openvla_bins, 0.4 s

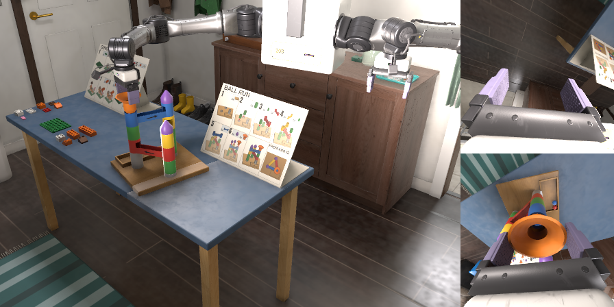R -366 -206 1575, 1 87 50, -57 -41 72, 90. L 477 -193 1328, 1 87 50, -87 -24 43, 94. Base. Camera 915, -1 -87 -50

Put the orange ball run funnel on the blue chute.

128 133 130 128 128 128 234 128 128 128 128 128 128 255 128 128 128
